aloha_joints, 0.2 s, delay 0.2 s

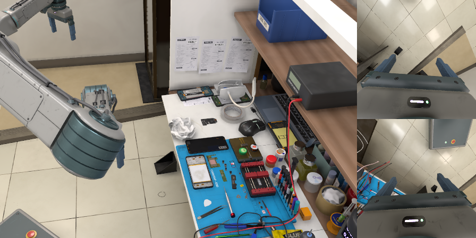R joints -41 80 133 54 -67 47, 276 -418 227, 0 0 -100, 0 100 0, 110. L joints 43 0 60 0 -103 0, 724 239 226, 0 0 -100, 0 100 0, 110. Torso joints 918. Camera -264 -1018 1040, 64 41 -65, 56 -83 3
[0.759, 0.001, 1.046, 0.001, -1.803, 0.000, 1.00, -0.716, 1.392, 2.320, 0.936, -1.170, 0.815, 1.00, 0.918]

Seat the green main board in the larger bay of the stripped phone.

[0.759, 0.000, 1.045, -0.001, -1.803, 0.000, 1.00, -0.614, 1.308, 2.270, 0.977, -1.261, 0.754, 0.64, 0.918]
